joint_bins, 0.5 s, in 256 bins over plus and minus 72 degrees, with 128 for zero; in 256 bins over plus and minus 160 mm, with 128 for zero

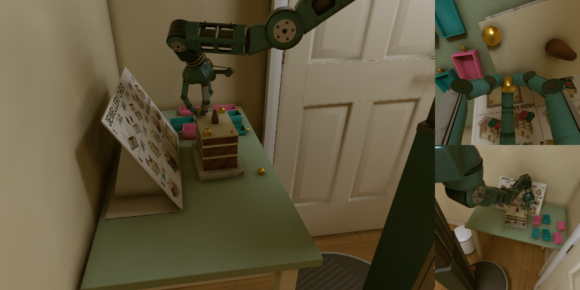R joints -48 46 47 -38 -108 -71, 464 328 953, 0 0 -100, -37 93 0, 17, tips 0 -15 152, 14 8 152, -15 9 152. Torso joints 787. Base. Camera -321 776 1331, 73 -48 -49, -55 -83 -1

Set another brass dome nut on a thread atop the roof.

129 104 176 132 167 42 44 128 123 128 133 131 129 124 131 129 128 128 128 128
